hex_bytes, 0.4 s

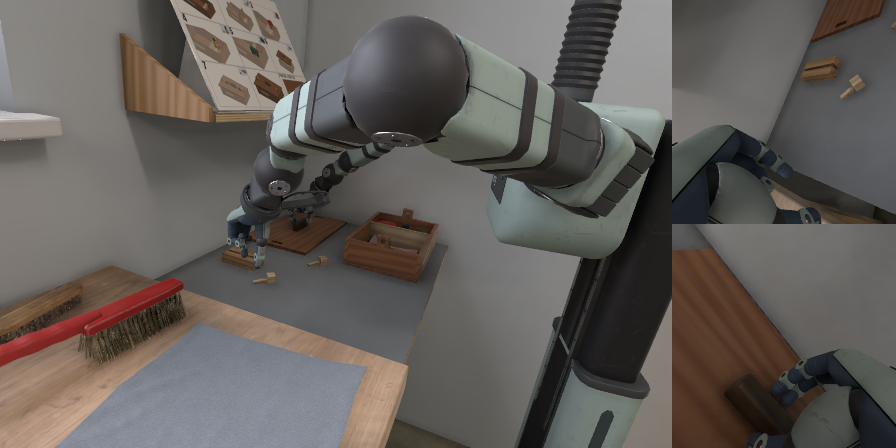R -77 424 1227, 1 100 1, -93 1 38, 35, tips 12 16 104, 19 63 105, 5 63 105, -8 34 56. L -121 287 619, 0 100 1, 63 1 -78, 20, tips 13 -17 104, 13 -62 105, 5 -36 62, -8 -34 56. Base. Camera 1259, 3 32 95, 99 -10 0

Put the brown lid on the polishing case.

8057FD88980080080091580080080080D7FC7FF800800800800800800800800800800800800C13800800800800800800800800800800800800800800800
